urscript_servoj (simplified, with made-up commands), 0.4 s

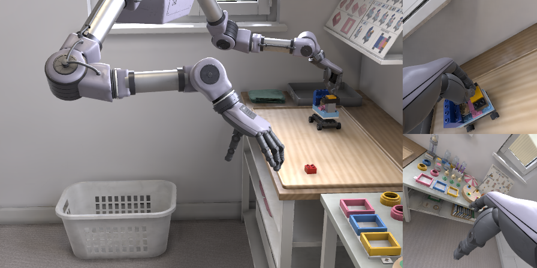R joints -24 51 126 27 -58 32, 397 -406 255, 0 0 -100, 100 0 0, 96, tips 15 -12 123, 26 105 124, 5 106 125, -16 106 122, -40 102 103. L joints 5 39 77 30 -49 24, 496 580 165, 4 -8 -100, -90 -44 0, 0, tips 15 -44 122, 21 -52 126, 5 -48 124, -12 -44 54, -28 -41 49. Torso joints 736. Base. Camera 640 -1540 732, -29 90 -34, 95 31 -1
right: servoj([-0.4116, 0.8854, 2.1962, 0.4636, -1.0191, 0.5605])
right: rq_move(0)
right: set_thumb([0.015, -0.012, 0.123])
right: set_index([0.026, 0.105, 0.124])
right: set_middle([0.005, 0.106, 0.125])
right: set_ring([-0.016, 0.106, 0.122])
right: set_little([-0.040, 0.102, 0.103])
left: servoj([0.0946, 0.6828, 1.3517, 0.5199, -0.8597, 0.4153])
left: rq_move(255)
left: set_thumb([0.015, -0.044, 0.122])
left: set_index([0.021, -0.052, 0.126])
left: set_middle([0.005, -0.048, 0.124])
left: set_ring([-0.012, -0.044, 0.054])
left: set_little([-0.028, -0.041, 0.049])
set_torso([0.736])
set_base([0.000, 0.000, 0.0000])

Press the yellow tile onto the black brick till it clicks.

left: servoj([0.0679, 0.7436, 1.4106, 0.5548, -0.8952, 0.4467])
left: rq_move(48)
left: set_thumb([0.014, 0.001, 0.123])
left: set_index([0.025, -0.093, 0.126])
left: set_middle([0.005, -0.092, 0.127])
left: set_ring([-0.012, -0.040, 0.065])
left: set_little([-0.027, -0.038, 0.057])
